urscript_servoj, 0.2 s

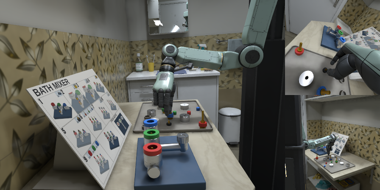R joints 57 5 97 35 -90 -69, 417 -299 71, 0 0 -100, 96 27 0, 7, tips 20 37 148, 21 75 150, 8 52 90, -13 49 79. Torso joints 753. Base. Camera 1104 140 337, -75 -62 -23, -63 78 -7
servoj([1.0021, 0.0914, 1.6903, 0.6119, -1.5666, -1.2083])
rq_move(239)
set_thumb([0.020, 0.037, 0.148])
set_index([0.021, 0.075, 0.150])
set_middle([0.008, 0.052, 0.090])
set_ring([-0.013, 0.049, 0.079])
set_torso([0.753])
set_base([0.000, 0.000, 0.0000])

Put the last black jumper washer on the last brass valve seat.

servoj([1.0026, 0.0918, 1.6886, 0.6135, -1.5658, -1.2096])
set_middle([0.007, 0.052, 0.089])
set_base([0.000, 0.000, -0.0001])
